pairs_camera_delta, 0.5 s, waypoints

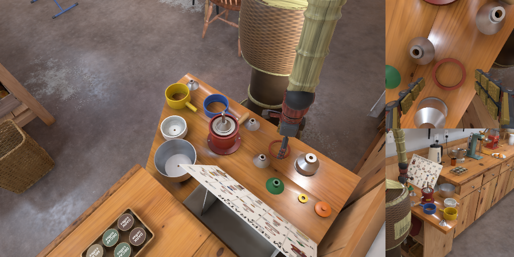R 341 57 969, 11 54 83, 28 -82 50, 104. Base. Camera 921, -11 -54 -83

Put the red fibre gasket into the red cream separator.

position x=+3 y=+18 z=+25 rotation rx=+0.0 ry=+0.1 rz=+0.1 | base forward=+0 left=+0 turn_left=+0.0
